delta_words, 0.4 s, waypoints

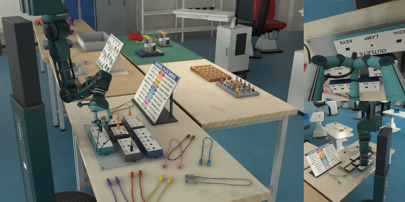R -257 793 1634, 4 100 -6, 38 4 92, 0, tips 0 -9 137, 5 3 136, -9 5 137. Base. Camera 1744, 0 37 93, 100 0 0

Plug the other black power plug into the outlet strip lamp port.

R left 11 down 27 away 48 ccw 11 close 1t500509494i492496493m510494492 B500500500
